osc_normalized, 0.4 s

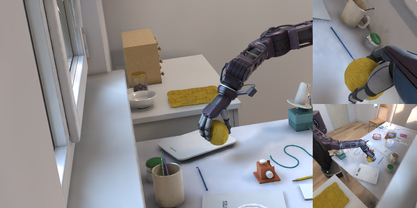R 641 -405 86, 0 0 -100, 90 -44 0, 60, tips 12 1 106, 18 74 106, 3 74 105, -11 72 102, -22 70 93. Camera 1828 425 705, -70 -63 -33, -63 77 -12

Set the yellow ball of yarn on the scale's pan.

[-0.177, -0.508, -0.008, 0.006, -0.001, -0.119, -0.07, 0.003, -0.032, -0.002, -0.001, 0.011, -0.001, 0.000, 0.006, 0.002, 0.000, -0.006, 0.000, -0.001, -0.011, 0.001]
